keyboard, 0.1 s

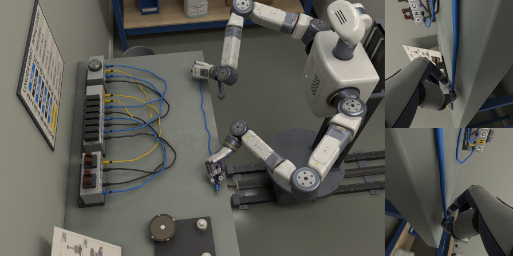R 6 1306 1244, -12 54 83, -99 -9 -8, 0, tips 13 37 124, 16 56 125, 7 44 65, -10 41 58, -21 40 52. L 71 1307 646, 4 54 -84, 99 9 11, 0, tips 13 -36 125, 16 -55 126, 7 -44 64, -10 -41 57, -22 -41 51. Base. Camera 1322, -1 82 57, 100 2 0

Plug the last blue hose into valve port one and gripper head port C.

R> r6 s1 q2 thumb 0 -2 1 index 0 2 1 middle 0 0 1 L> r7 w1 e2 thumb 0 2 1 index -1 -3 2
